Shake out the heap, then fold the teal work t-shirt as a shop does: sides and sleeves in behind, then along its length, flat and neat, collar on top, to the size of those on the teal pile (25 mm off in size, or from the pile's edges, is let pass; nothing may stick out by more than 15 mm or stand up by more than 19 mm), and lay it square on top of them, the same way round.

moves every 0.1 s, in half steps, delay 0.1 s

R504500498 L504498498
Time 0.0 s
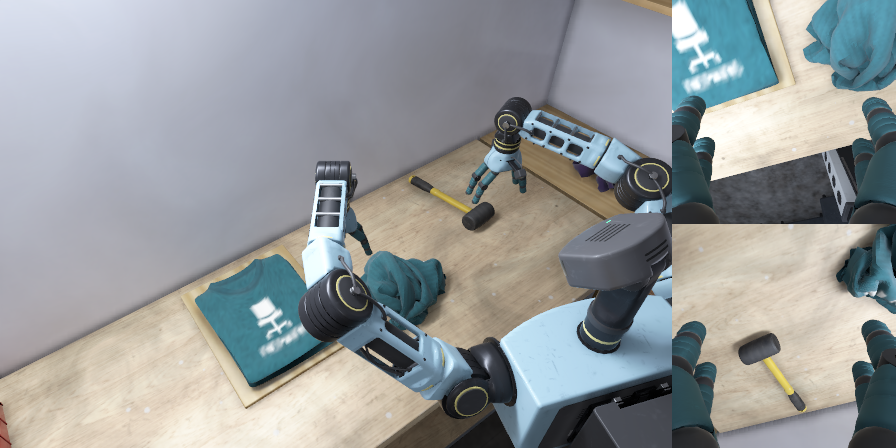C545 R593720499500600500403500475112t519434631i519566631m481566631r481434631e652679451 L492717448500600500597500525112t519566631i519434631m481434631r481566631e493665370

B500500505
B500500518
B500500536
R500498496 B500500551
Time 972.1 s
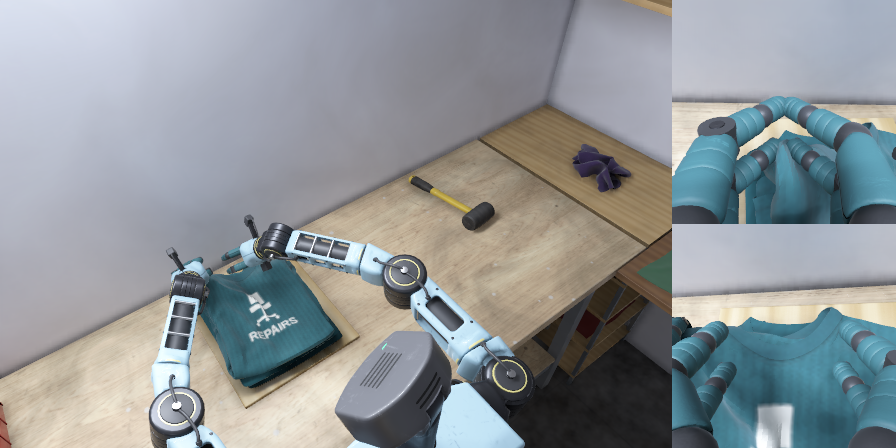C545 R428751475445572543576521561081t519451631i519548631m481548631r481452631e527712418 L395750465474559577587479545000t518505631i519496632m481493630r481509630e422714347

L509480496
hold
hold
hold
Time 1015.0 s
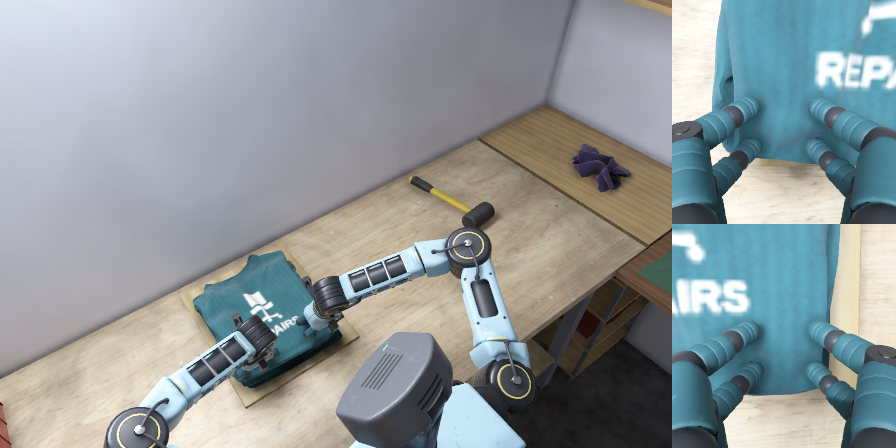C545 R476772436479593531583500555035t519475631i519525631m481525631r481475631e561703429 L438771411480593531583500556034t518525631i519475631m481474631r481526631e413697330

L499468498
L497470497
L496476495497500499500t500501500i500499500m500499500
Rr500501501 L489486496493500494500
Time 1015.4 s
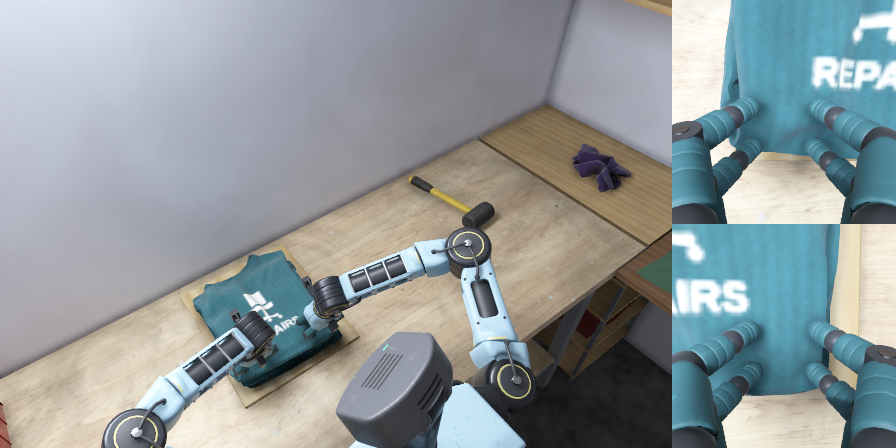C545 R476772436479593531583500555035t519475631i519525631m481525631r481474630e561703429 L438767411480593531583500556034t518525631i519475631m481475631r481526631e413696329

L482494495490502487500r500501500
L473498495485502481500t500501500i500499500m500499500
L465500492483502477500m500499500
L460502490482502475500t500501500i500499500r500501500
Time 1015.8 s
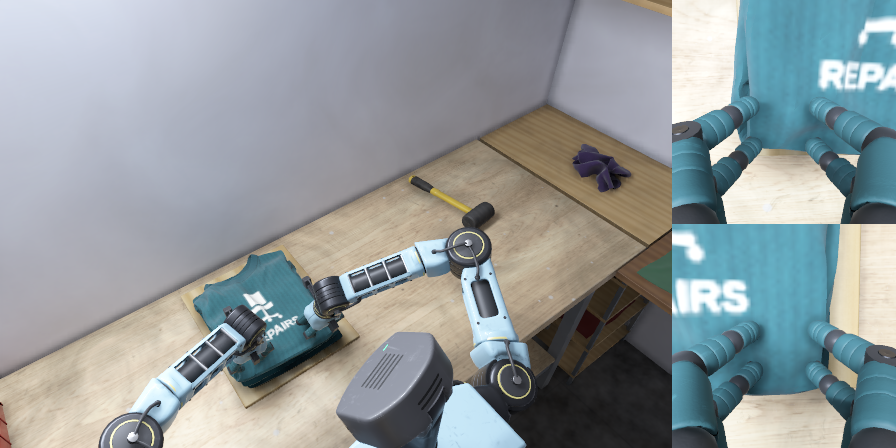C545 R476772436479593531583500555035t519475631i519525631m481525631r481474631e561703429 L435765410485595526583498555036t518526631i519474631m481474631r481526631e411697328

L457502489482502475500m500499500r500501500
L460504490482502475500t500501500i500499500m500499500r500502500
L464504493483502477500i500499500m500499500r500501500
L473506495484500479500m500499500
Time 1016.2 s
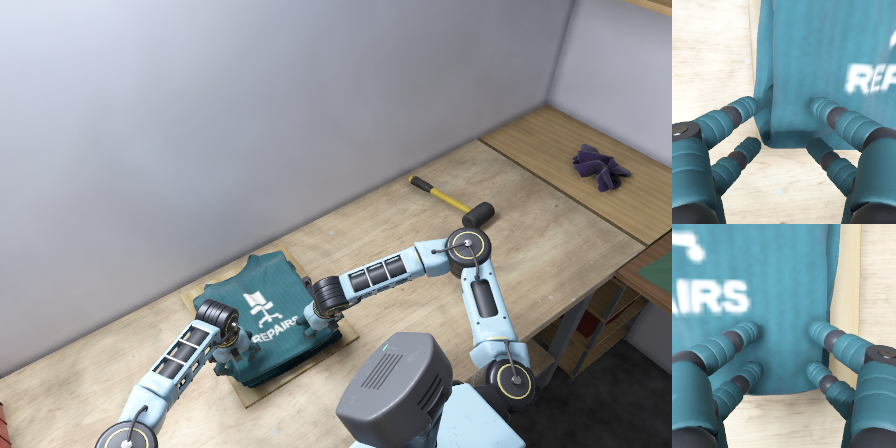C545 R476772436479593531583500555035t519475631i519525631m481525631r481475631e561703429 L428766408499599516583492555038t518527631i519473631m481473631r481527631e409701326

L483508497488500483500
L493512499493500490500
Rr500499500 L498514501
L500520500499500498500
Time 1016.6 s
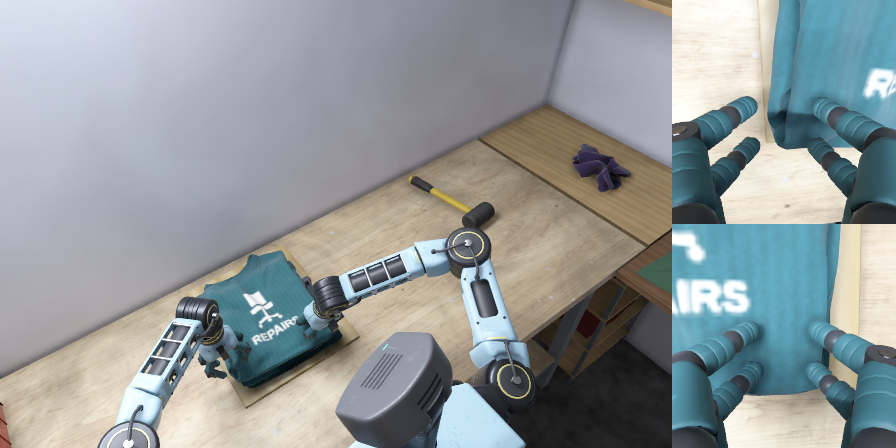C545 R476772436479593531583500555035t519475631i519525631m481525631r481475631e561703429 L425767408510599508582487555039t518528631i519472631m481472631r481528631e409704328

L500526500
L501526502501500497500
L503524501
L502520499
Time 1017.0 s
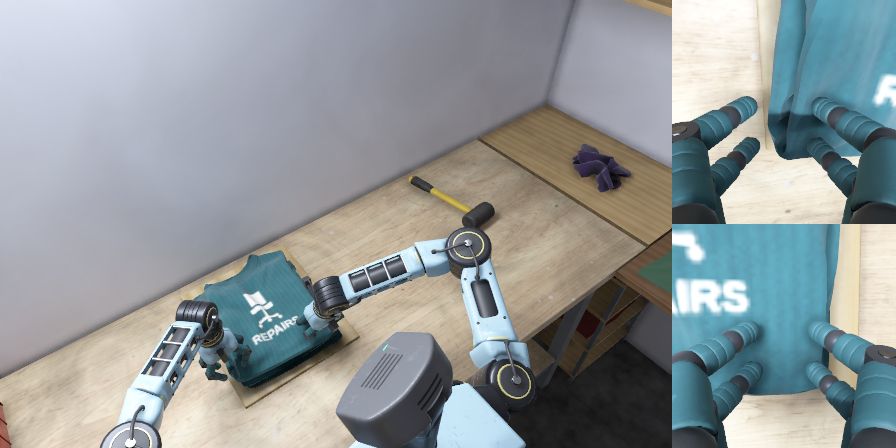C545 R476772436479593531583500555035t519475631i519525631m481525631r481474631e561703429 L424771408511599507582487555039t518528631i519472631m481472631r481528631e409706329

L502514499
L502508499
hold
hold
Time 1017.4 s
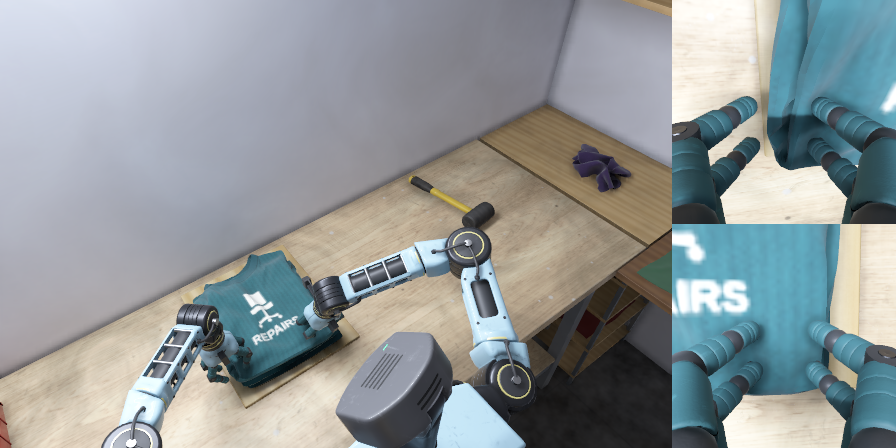C545 R476772436479593531583500555035t519475631i519525631m481525631r481474631e561703429 L425774409512599508582486555039t518528631i519472631m481472631r481528631e409707329

Rr500501500 L501502497
Lr500501500
Lt500501500
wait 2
Lt500499500r500499500
Rr500499500
Rr500499500 L502500499i500501500m500501500
L504500498502500499500t500495498i500509498m500509498r500492498
L504500500503500497500t500489497i500517495m500517495r500483495
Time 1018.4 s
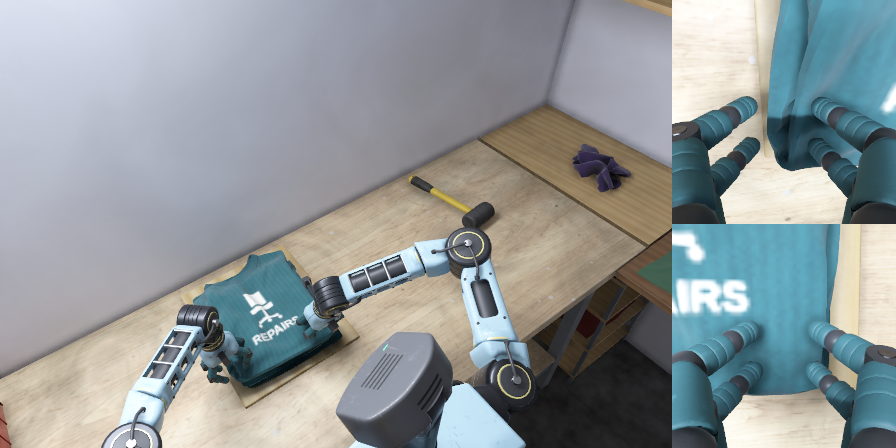C545 R476772436479593531583500555035t519475631i519525631m481525631r481474631e561703429 L425774409512599508582486555038t518528631i519473631m481473631r481528631e409708329

Lt500482495i500526491m500526491r500474491
Rr500501500 L502500499503500497500t500481494i500526489m500526489r500473489
L502500499503500497500t500487497i500516494m500516494r500483494
L502502499503500497500t500494499i500507498m500508498r500491498
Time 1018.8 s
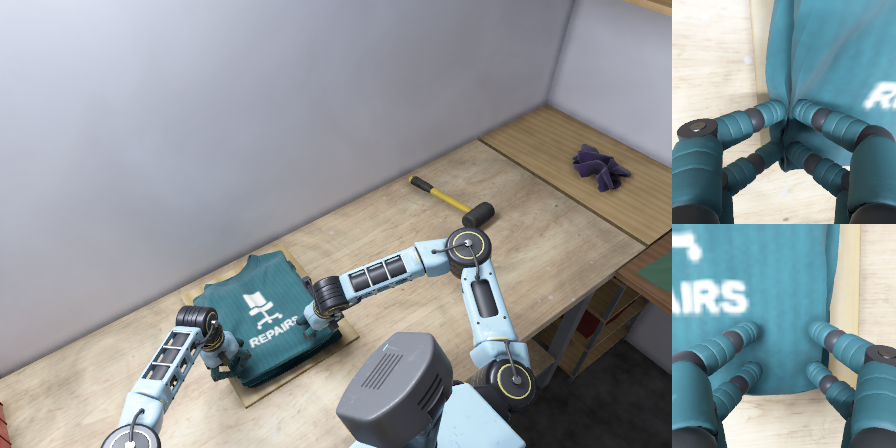C545 R476772436479593531583500555035t519475631i519525631m481525631r481474631e561703429 L425774409514599510582483555002t518512627i519494625m481492626r481509626e408708328

L503502501502500495500t500498501i500502501m500504500r500496500
L504502500502500495500t500503502i500494504m500496503r500504503
Lt500507503i500488505m500490504r500509504
L504502500503500497500t500505503
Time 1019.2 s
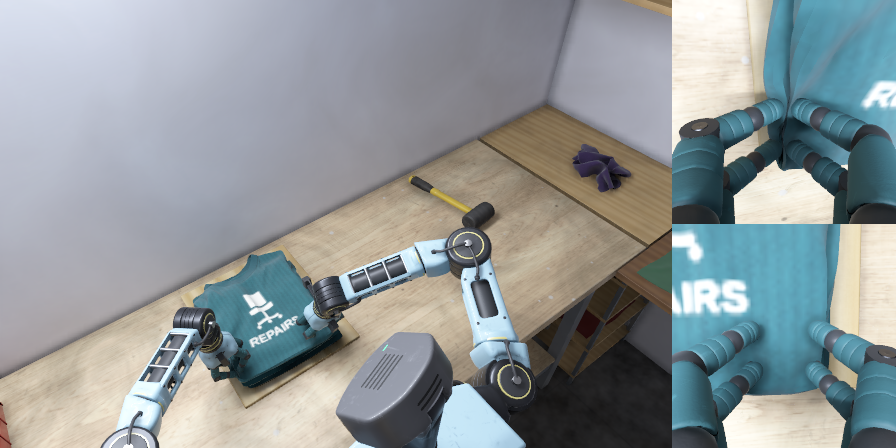C545 R476772436479593531583500555035t519475631i519525631m481525631r481475631e561703429 L425774409517598511581480555006t518513629i519491628m481490628r481510628e408709327

Rr500500501 L504500500503500497500t500505502i500491503r500508503
L504500500503500497500t500502501i500498501m500499501r500503502
L504500500503500497500m500500501r500503501
Lt500500501r500502501
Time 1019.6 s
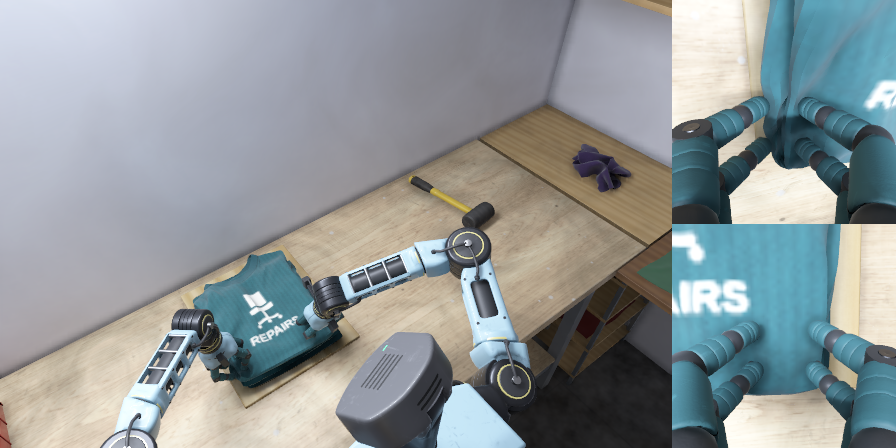C545 R476772436479593531583500555035t519475631i519525631m481526631r481475631e561703429 L426774409519597512581478554020t518518631i519482631m481483631r481517631e407709327

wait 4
Rr500499500 Lt500501500
L502498499t500503499i500498500m500498499r500504500
Rr500499499 L501496497t500504499
L499494498501500497500t500507500i500495500m500495500r500507500
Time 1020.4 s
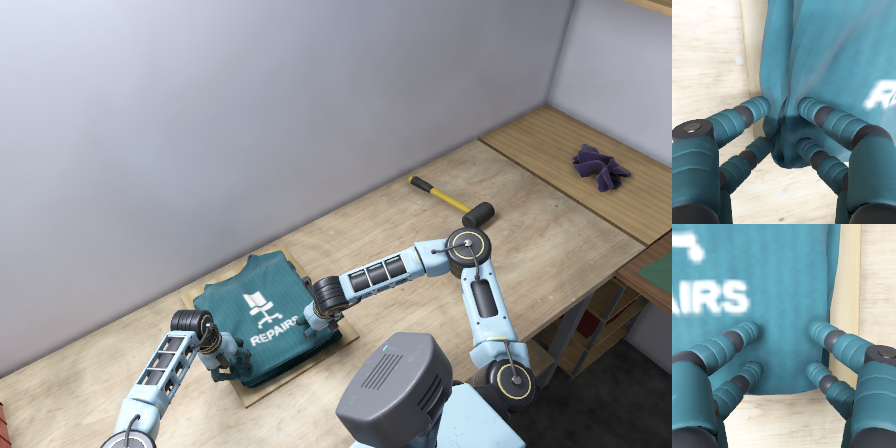C545 R476772436479593531583500555035t519475631i519525631m481526631r481475631e561703429 L426774409519597513581477554020t518518631i519482631m481482631r481519631e407709326

L498490496t500507500r500507500
L496488495503500497500t500509500i500494500m500493500r500508500
L496486495t500505500i500495500r500504500
L495486494503500497500t500504500i500494500m500493500r500504500
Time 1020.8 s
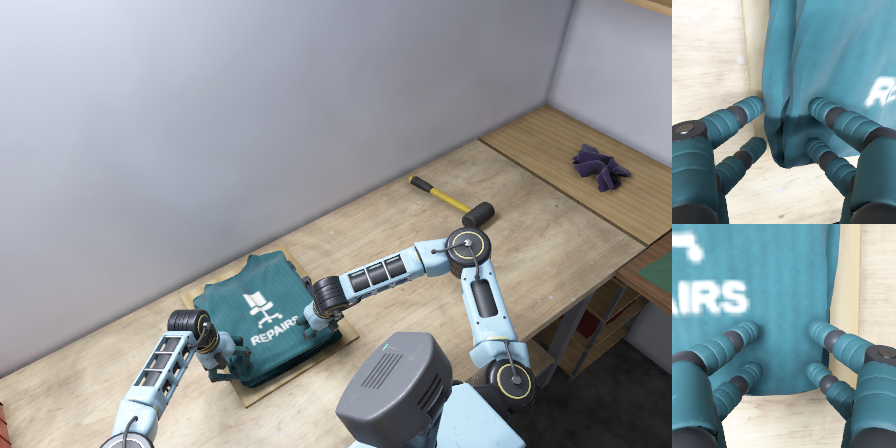C545 R476772436479593531583500555035t519475631i519525631m481525631r481474630e561703429 L425773409521597514580475554034t518527631i519476631m481477631r481527631e407709325

Rr500500501 L495488494505500496500t500501500
L492490493506500493500m500498500r500501500
L490492492508500490500t500499500
L485492491509498487500t500499500i500502500m500501500r500498500
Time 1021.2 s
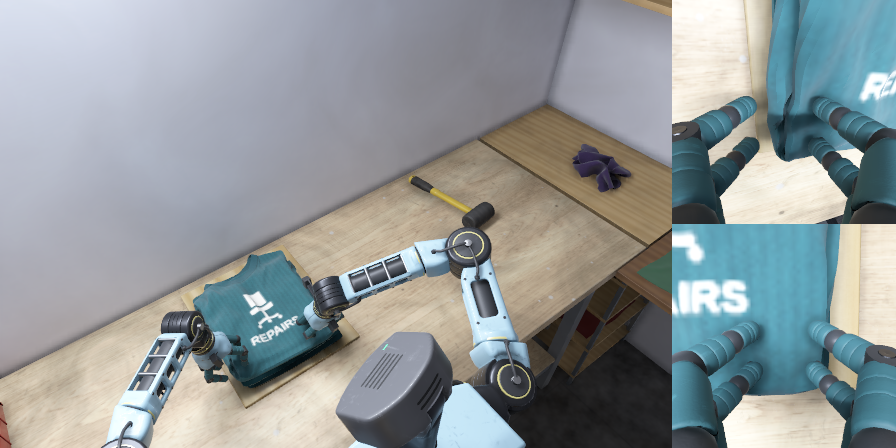C545 R476772436479593531583500555035t519475631i519525631m481526631r481474631e561703429 L424771408524596516580471553041t518529631i519472631m481472631r481529631e406709323

L482492490512496483500t500496500i500507499m500507499r500493499e488508470
L480492489511496482500t500500501i500501500m500501500r500499500
L479494488511496482500t500499500
L478494490512496483500i500499500m500499500r500501500
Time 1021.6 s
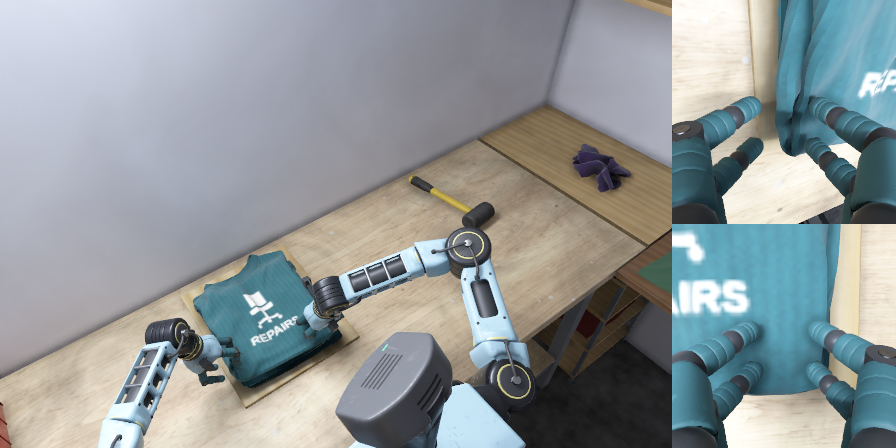C545 R476772436479593531583500555035t519475631i519525631m481526631r481475631e561703429 L421769407532592523575461552036t518527631i519475631m481475631r481525631e404711318

L481496491514496483500
L481496493514496483500t500499500i500502500m500501500r500498500
L486498493514498483500t500496499i500507498m500507498r500493498
L489498496514498483500t500498500i500502500m500502500r500498500
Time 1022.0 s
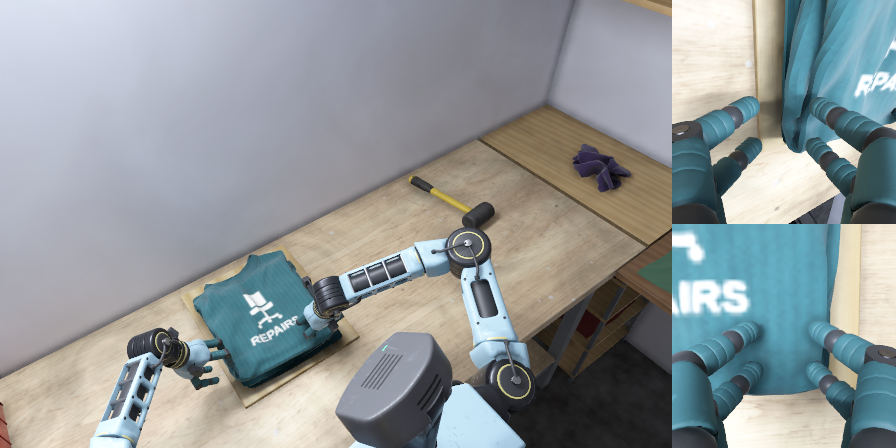C545 R476772436479593531583500555035t519475631i519525631m481526631r481475631e561703429 L418769406541586530570449551035t518526631i519475631m481474631r481526631e402714313

L495502498513498481500t500497499i500505499m500505499r500495499
L496504500514498483500t500499501i500499501m500500501r500500501
Rr500499500 L498508501512498483500t500498499i500504499m500504499r500496499
L500510500514500483500t500498501i500500501m500500501r500500501
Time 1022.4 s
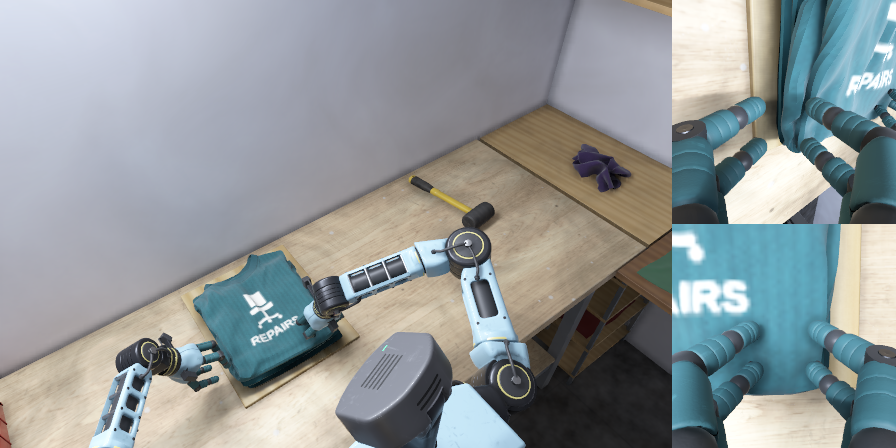C545 R476772436479593531583500555035t519475631i519525631m481526631r481475631e561703429 L416769406549579537563438547029t518523631i519478631m481478630r481522631e401717310

L503514501514500483500t500497499i500506499m500505499r500495499
L501518502514500483500t500498501i500500501m500500501r500500501
L501520502512500483500t500497499i500506499m500505499r500494499
L503522501512500483500t500501501i500499501m500499501r500501501
